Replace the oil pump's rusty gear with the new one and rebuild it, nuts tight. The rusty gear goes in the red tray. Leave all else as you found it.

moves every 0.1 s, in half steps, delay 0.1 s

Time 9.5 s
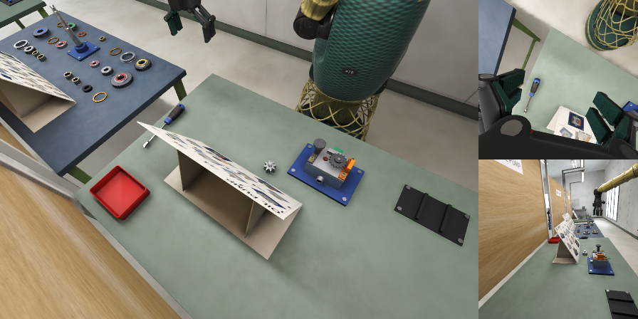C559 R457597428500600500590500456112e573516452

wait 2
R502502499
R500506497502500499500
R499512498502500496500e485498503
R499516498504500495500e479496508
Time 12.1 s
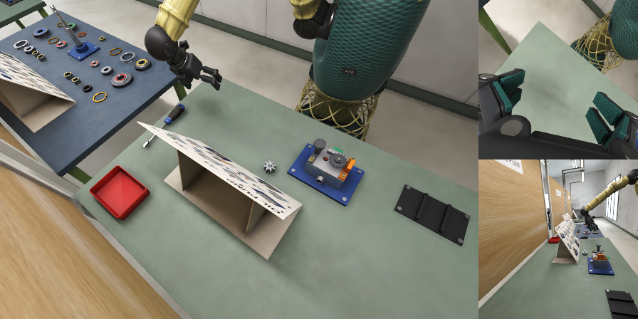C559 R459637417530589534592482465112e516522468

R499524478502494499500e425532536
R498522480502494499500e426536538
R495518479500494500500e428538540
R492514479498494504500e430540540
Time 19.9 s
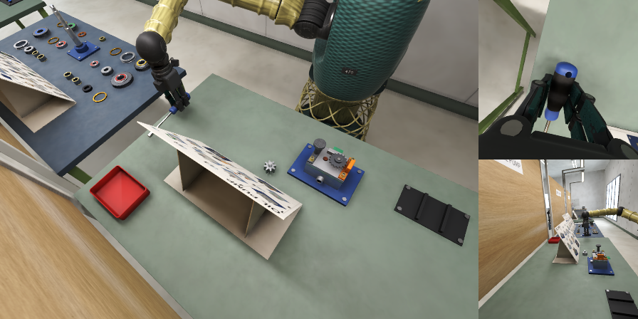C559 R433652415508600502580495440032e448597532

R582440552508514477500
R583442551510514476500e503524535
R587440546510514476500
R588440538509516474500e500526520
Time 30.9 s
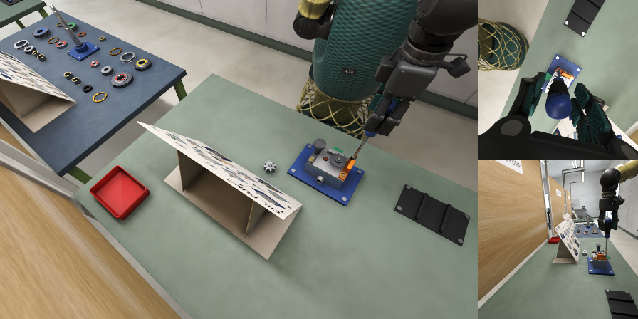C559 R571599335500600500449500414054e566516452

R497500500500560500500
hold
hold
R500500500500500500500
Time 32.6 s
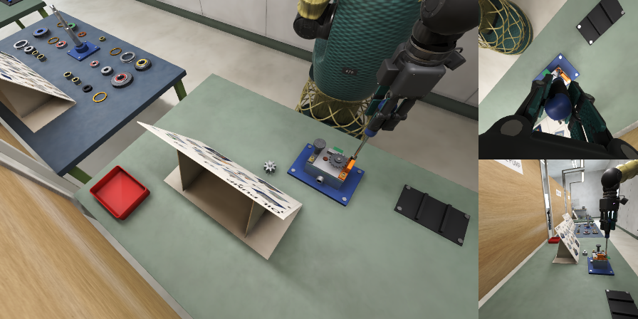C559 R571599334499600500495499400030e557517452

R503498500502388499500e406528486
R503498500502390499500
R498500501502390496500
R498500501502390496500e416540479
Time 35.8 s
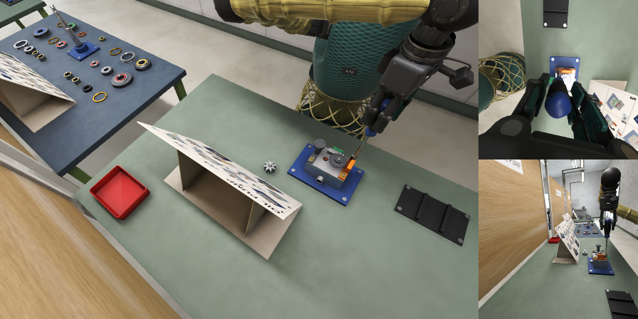C559 R571599334500600500421500439042e493572421

R503500500500516500500
R503500500500556500500e504486509
R500498500500592500500
R500498500500604500500e510464520
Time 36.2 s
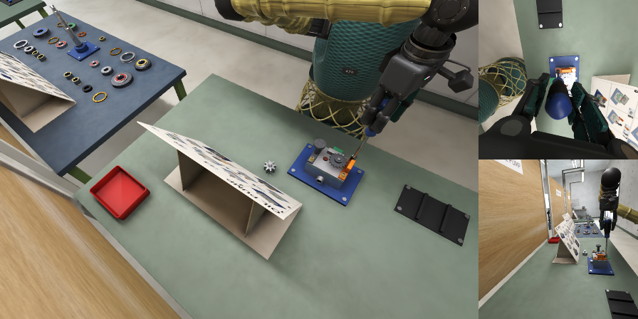C559 R571599334500600500411500454041e494571422

R501498502499606498500
R501500502499608498500e511462522
R500498500500610500500
R502500499500610500500e518460522
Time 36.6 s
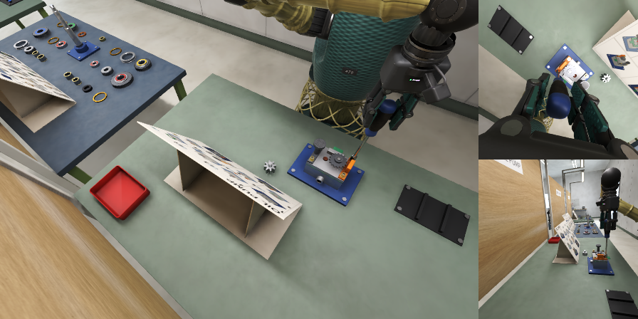C559 R571599335500600500405500532041e496562426

R503500500500610500500
R500500500500612500500e522458524
R500498500500612500500
R500498500500610500500e526458526
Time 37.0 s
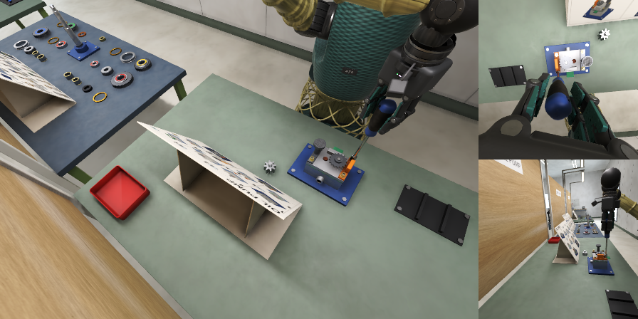C559 R571599334500600500460500592041e501553431

R501498502498610501500
R501500502500612500500e533456526
R501498502500612500500
R499500498500610500500e540456525
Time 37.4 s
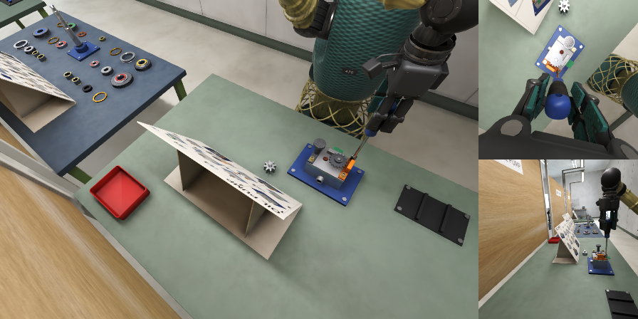C559 R571599335500600500542500591041e508543437

R502500499500610500500
R503500500500610500500e550456525
R501498502498610501500
R500498500498610501500e557458525
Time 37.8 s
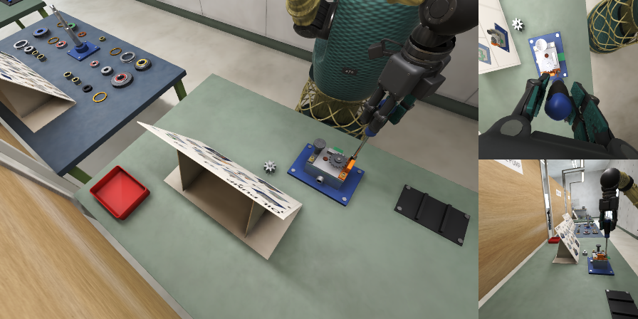C559 R571599334500600500596500530041e518533442

R500498500500610500500
R500500500500612500500e567464521
R500500500500612500500
R501500502500610500500
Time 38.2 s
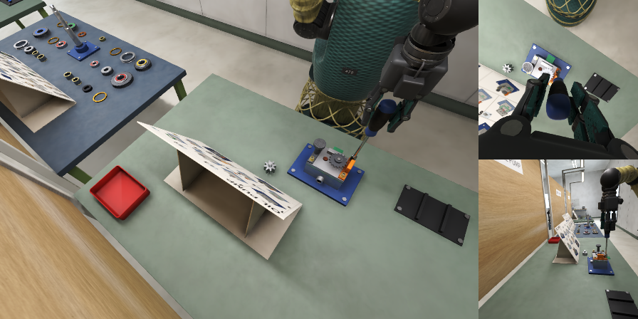C559 R571599334500600500586500449041e532525447

R500500500500610500500e582470515
R500500500500610500500
R500500500500610500500e586478510
R500500500501610502500
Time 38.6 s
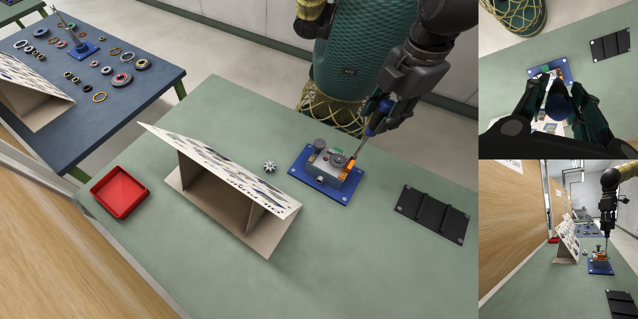C559 R571599335501600500520500402041e550518451

R500500500501610502500e594490504
R500500500501612502500
R500500500498600501500e586498503
R500500500498560501500
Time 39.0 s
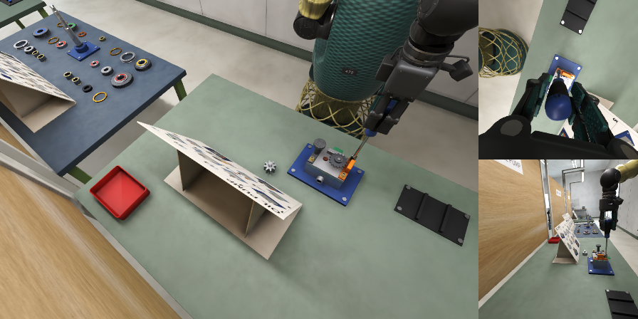C559 R571599335501600500440501420041e570516452

hold
R498500501
R503500500500498500460
R503498500500500500460
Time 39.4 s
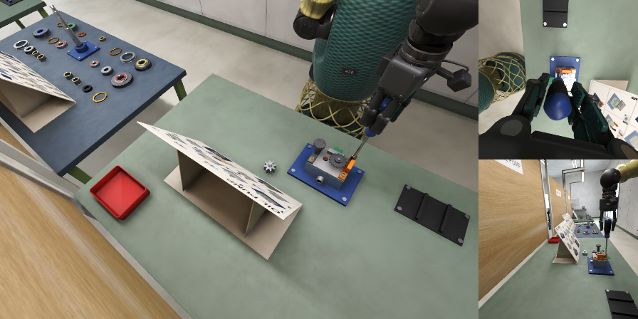C559 R571599334500600499421500439041e576516452

R500500500500500500460
hold
R500500500
R500500500501470502500
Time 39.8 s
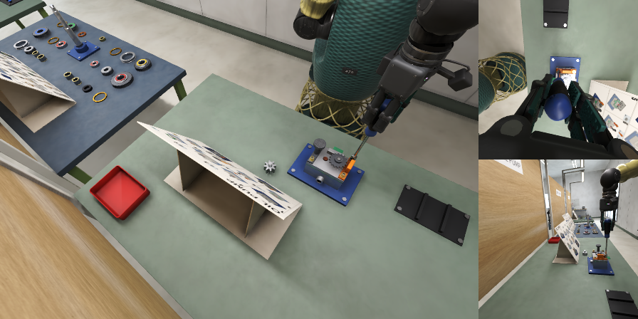C559 R571599335501600499421500439030e576516452

R500500500500426500500
R500500500500398500500e408502499
R500500500500390497500
R500500500500388497500
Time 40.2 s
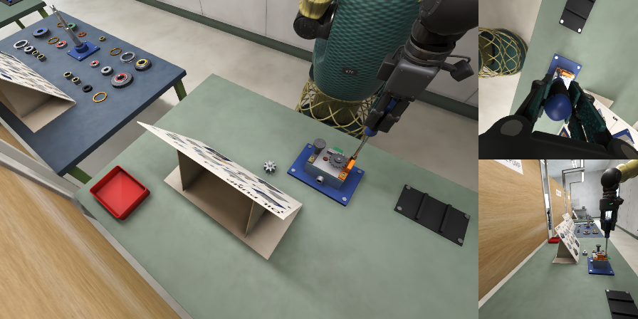C559 R571599335499600500457499410030e566516452

R501500502500388497500e400518491
R501500502500390497500
R500498500500390497500e407530483
R500498500502390499500
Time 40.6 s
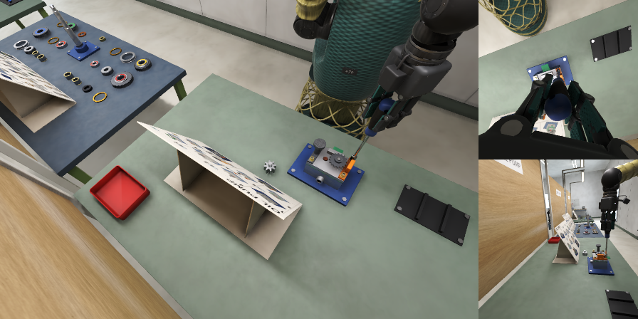C559 R571599335499600499539499408030e546519450

R500498500503390498500e416538479
R501498502503390498500
R500500500502390499500e424542476
R501500502502388499500
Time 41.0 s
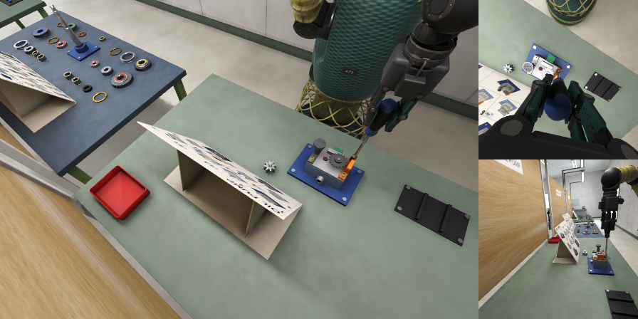C559 R571599334499600499594501467030e529526446

R498500501502388499500
R498500501502390499500e441550476
R500500500502390499500
R502500499502390499500
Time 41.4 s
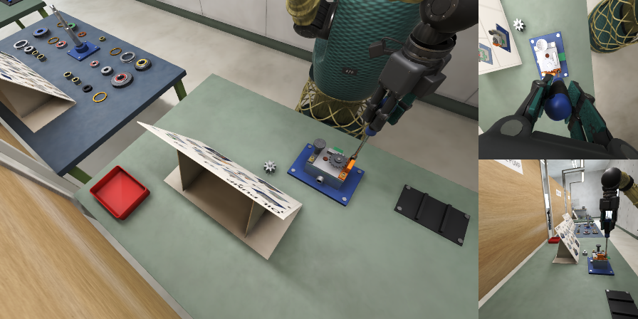C559 R571599335499600499588501548030e515536441

R503500500502390499500e456548473
R503500500502388499500
R500500500502388499500e460550472
R500500500502390499500
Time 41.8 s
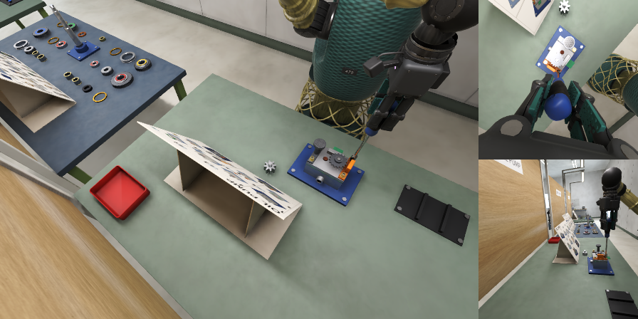C559 R571599334499600499523501597030e506546436

R501500502502390499500e470548475
R501500502502388499500
R501500502502390499500e476548473
R498500501503390500500
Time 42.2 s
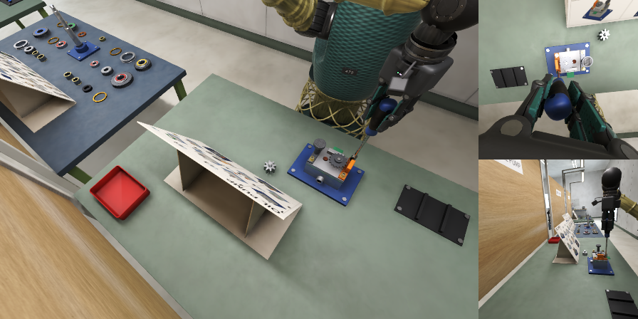C559 R571599334500600499443501582030e499555430

R500500500503388500500e483544476
R500500500501390502500
R501500502501392502500e488542477
R500500500501394502500
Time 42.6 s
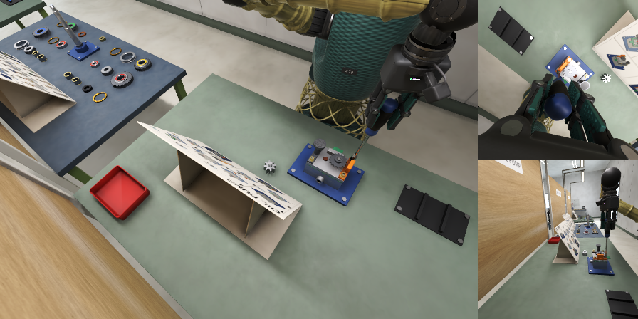C559 R571599334501600499401501513030e495565425

R500500500501396502500e491540477
R500500500500416503500
R500500500500456503500
hold
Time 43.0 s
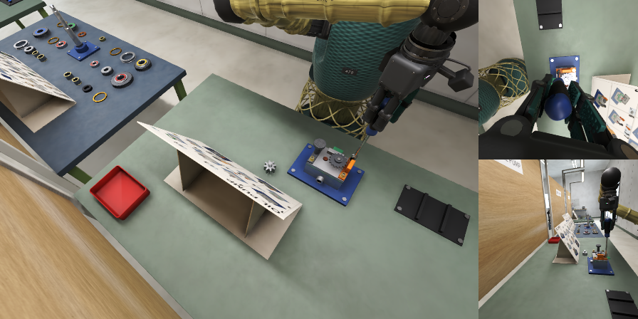C559 R571599335501600500418500443030e493573421

hold
R500500500498500501511
hold
hold
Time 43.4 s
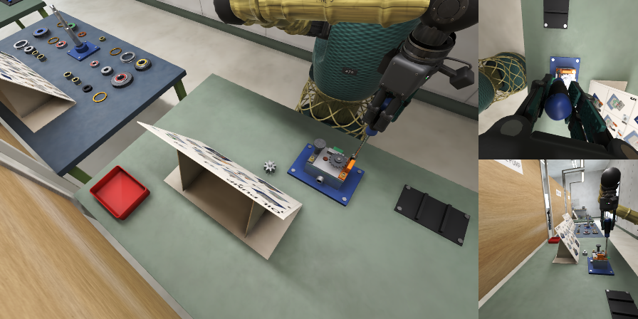C559 R571599334501600500421500438037e493573421

hold
R503500500501506502500
R500500500500540500500
R500500500500580500500e505476514
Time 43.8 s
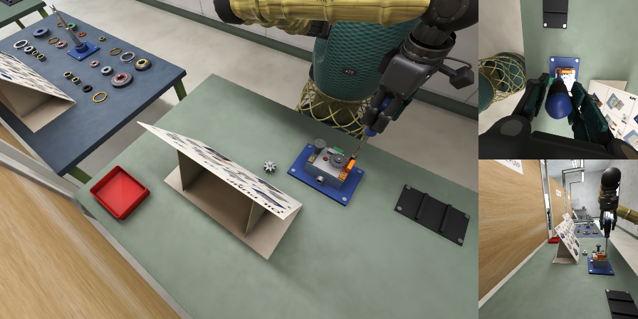C559 R571599335500600500420500440041e493573421

R501500502500602500500
R502500499500606500500e511464519
R503498500500606500500
R501500502499604498500e512462521
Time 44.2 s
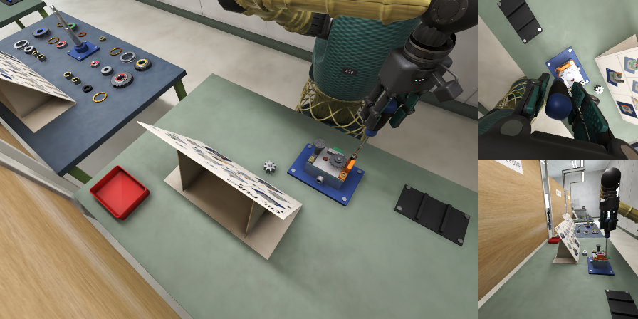C559 R571599334500600500400500504041e495566424

R500498500499606498500
R500500500500608500500e518460522
R501498502500612500500
R500500500500612500500e522458524
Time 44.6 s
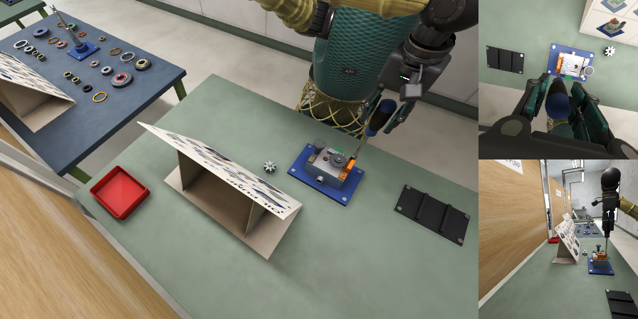C559 R571599334500600500434500575041e499557429

R500498500500610500500
R500500500500610500500e529458523
R501498502500612500500
R501498502500610500500e536456526
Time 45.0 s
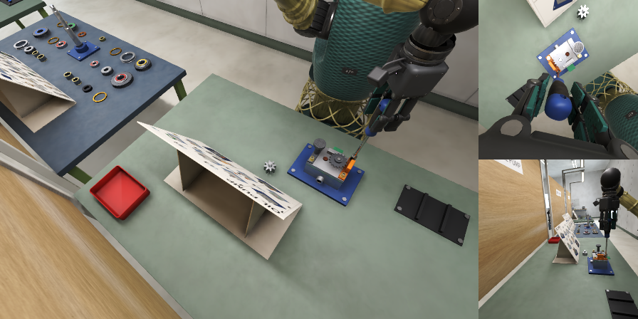C559 R571599334500600500512500599041e504548434

R500498500498610501500
R499500498498612501500e542456524
R503500500500610500500
R500500500500610500500
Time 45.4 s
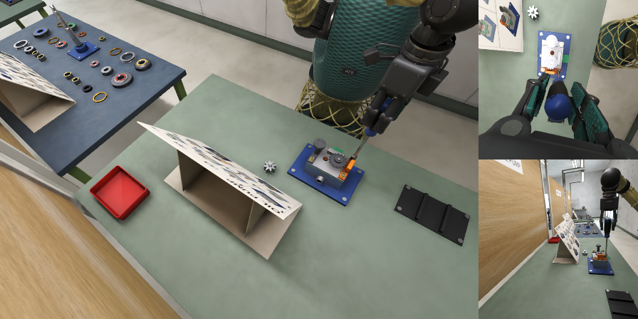C559 R571599335500600500582500558041e513538440

R500500500500610500500e556458524
R503498500500612500500
R500500500500612500500e562460522
R500498500498610501500
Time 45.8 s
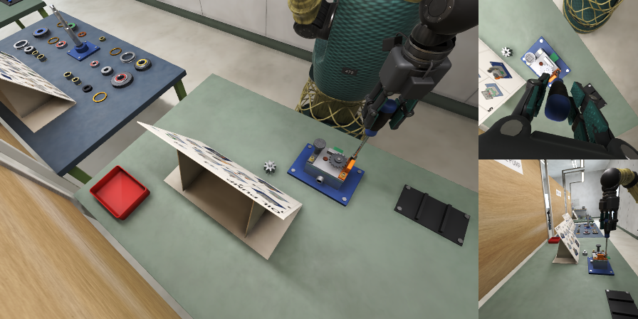C559 R571599335500600500597500478041e526528445

R500500500500610500500e571464520
R501500502500610500500
R500500500500610500500e582472515
R502500499500610500500
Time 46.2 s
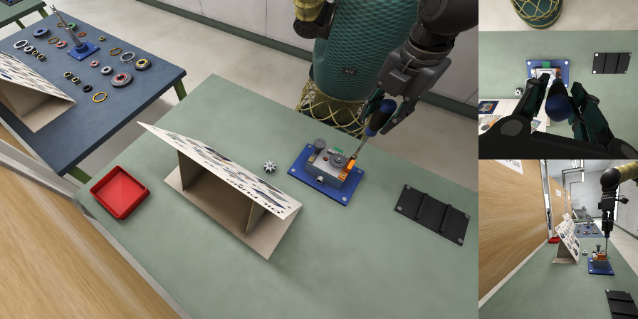C559 R571599335501600500549500413041e542520449

R500500500501610502500e587482509
R500500500501610502500
R500500500498610501500
R500500500498610501500e594494504
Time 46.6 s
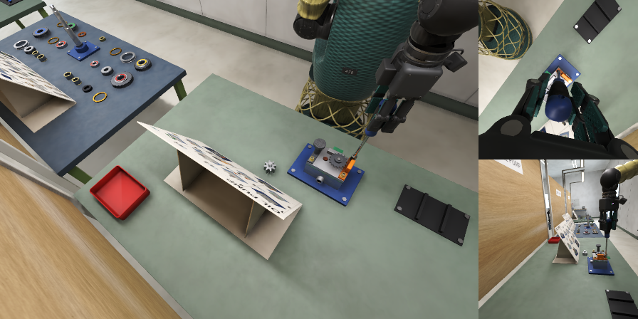C559 R571599334500600500468500405041e561516452

R501498502500582500500
R500500500500536500500
hold
R500500500501500502500
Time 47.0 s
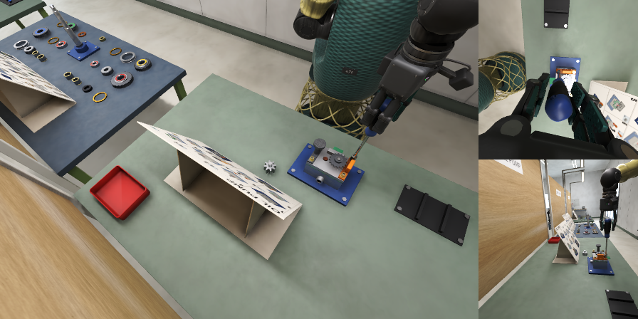C559 R571599334500600499421500438041e575516452

R500500500501500502460
R500500500500500500460
R500500500500500500460
hold
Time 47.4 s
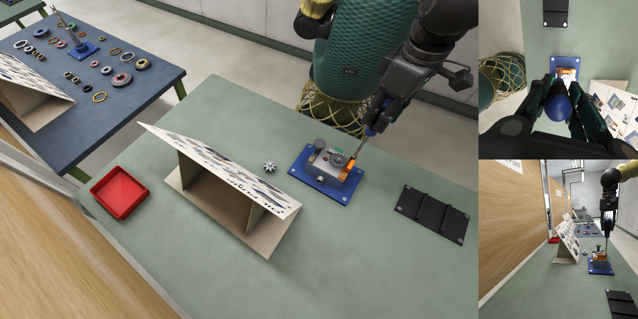C559 R571599334500600500421500439031e575516452

R501500502500488500500
R501500502500448500500
R500500500500408500500e416502499
R499500498502392499500
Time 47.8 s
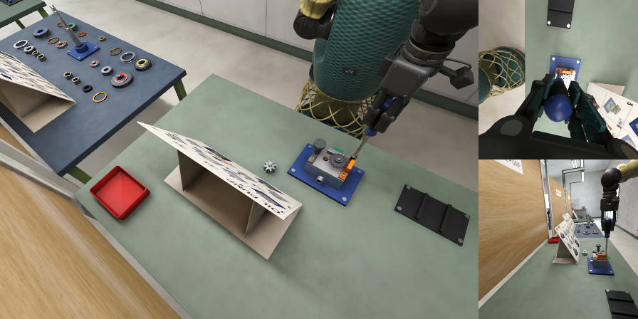C559 R572599335499600499432499426030e572515453

R497500500502390496500
R501498502500390497500e401518492
R502498503500390497500
R501498502502388499500e408528485
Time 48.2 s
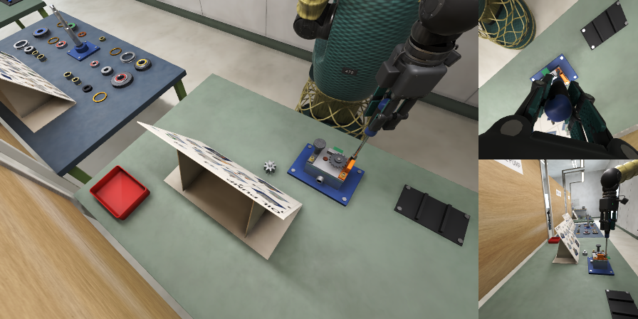C559 R571599334499600499508499400030e551518451

R500498500502388499500
R500500500502390499500
R500500500502390499500e420538478
R501500502502390499500
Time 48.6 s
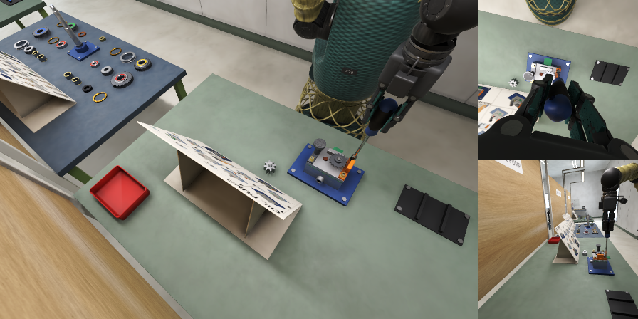C559 R571599334499600499580500440030e534524448

R500500500502390499500e428544475
R500500500502390499500
R500500500502390499500
R500500500502390499500e445548475
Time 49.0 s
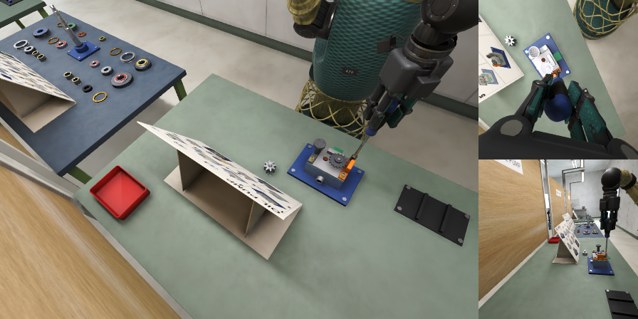C559 R571599334499600499598501519030e519533442

R501498502502388499500
R500498500502388499500e453550475
R501500502502390499500
R501500502502390499500e461550474
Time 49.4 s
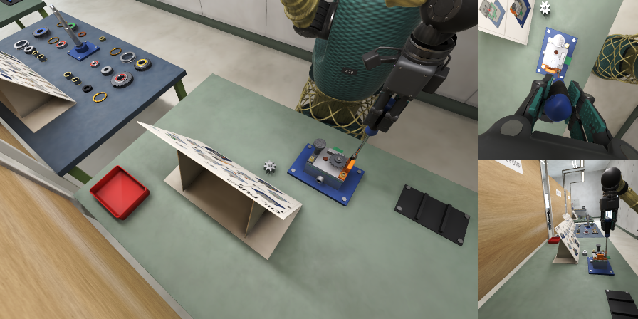C559 R571599334499600499552501586030e508543437

R501500502502388499500
R500500500502388499500e469550473
R500500500502390499500
R500500500503390500500e476548473
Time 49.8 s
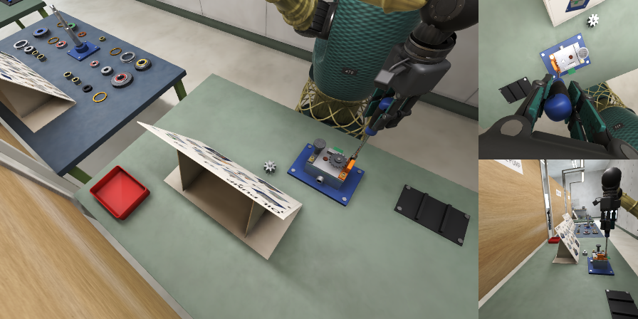C559 R571599334499600499471501596030e501553432

R501500502503390500500
R501500502503392500500e483544476
R501500502503394500500
R500500500503394500500e488540477
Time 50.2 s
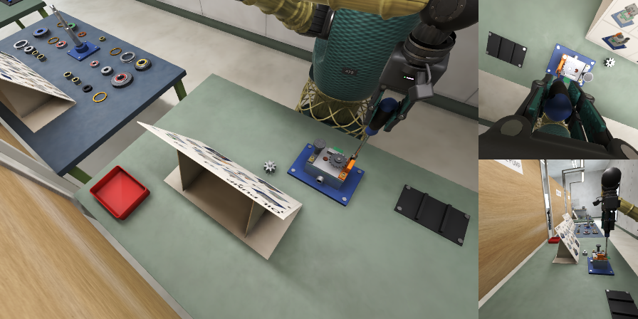C559 R571599334500600499410501543030e496562427

R500500500501394502500
R500500500501394502500e491538477
R500500500501398502500
R500500500501430502500e497526485
